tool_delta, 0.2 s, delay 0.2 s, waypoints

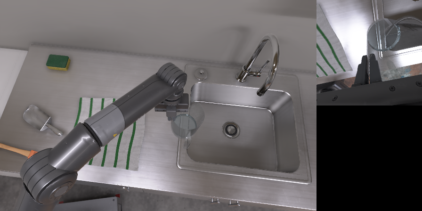R 54 825 324, 6 99 -15, 100 -6 -5, 5. Camera 995, 1 91 41, 100 -1 0

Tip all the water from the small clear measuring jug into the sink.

R446593514495485483495
